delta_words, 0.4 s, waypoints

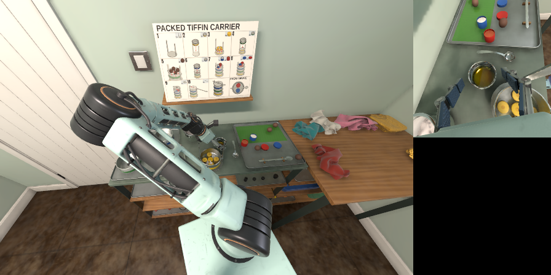R 67 624 528, 52 81 28, 47 0 -88, 103. Base. Head -20 48. Camera 689, 0 74 67, 100 0 0

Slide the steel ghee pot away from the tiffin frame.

R right 9 down 14 away 5 tipaway 0 B500500500
